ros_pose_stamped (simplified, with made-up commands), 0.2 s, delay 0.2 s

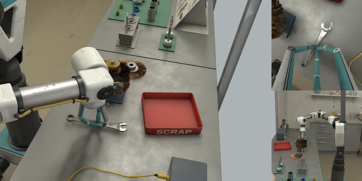R 486 -165 29, -3 17 -98, 16 -97 -18, 4, tips 0 -16 199, 4 4 199, -3 3 199. Base. Camera 764 -742 767, -19 72 -67, 95 32 7
pose: {position: {x: 0.4855, y: -0.1648, z: 0.0292}, orientation: {x: -0.993, y: -0.081, z: 0.007, w: 0.088}}
gripper: {position: 0.0044}
thumb: {thumb_x: 0.0000, thumb_y: -0.0157, thumb_z: 0.1990}
index: {index_x: 0.0040, index_y: 0.0037, index_z: 0.1990}
middle: {middle_x: -0.0033, middle_y: 0.0033, middle_z: 0.1989}
base: {forward: 0.0000, left: 0.0000, turn_left: 0.000}

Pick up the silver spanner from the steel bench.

pose: {position: {x: 0.4685, y: -0.1485, z: 0.1024}, orientation: {x: -0.974, y: -0.207, z: 0.018, w: 0.088}}
gripper: {position: 0.0392}
thumb: {thumb_x: 0.0000, thumb_y: 0.0122, thumb_z: 0.1880}
index: {index_x: -0.0280, index_y: -0.0163, index_z: 0.1800}
middle: {middle_x: 0.0287, middle_y: -0.0167, middle_z: 0.1799}
base: {forward: 0.0001, left: 0.0000, turn_left: 0.000}
